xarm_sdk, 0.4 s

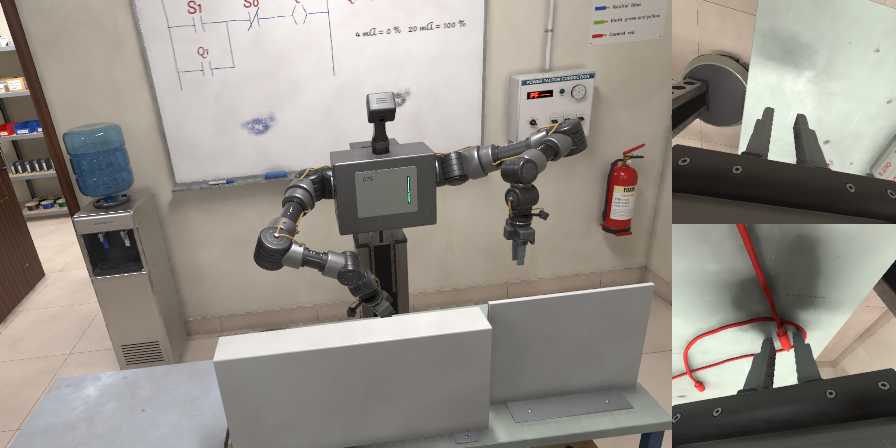R 376 -46 19, -17 45 -88, -93 -36 0, 21. L 400 360 211, 0 0 -100, 100 0 0, 24. Base. Camera 1724 -261 960, -92 4 -39, 8 99 -9
right.set_servo_cartesian([375.8, -46.2, 19.4, 179.8, 28.9, -69.2])
right.set_gripper_position(166)
left.set_servo_cartesian([399.9, 360.2, 211.3, -179.8, 0.0, 90.0])
left.set_gripper_position(189)
base.move(0.0, 0.0, 0.0)

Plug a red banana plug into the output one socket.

right.set_servo_cartesian([375.8, -46.4, 16.3, 179.9, 28.9, -69.2])
right.set_gripper_position(0)
left.set_servo_cartesian([399.9, 360.2, 211.3, -179.8, 0.1, 90.0])
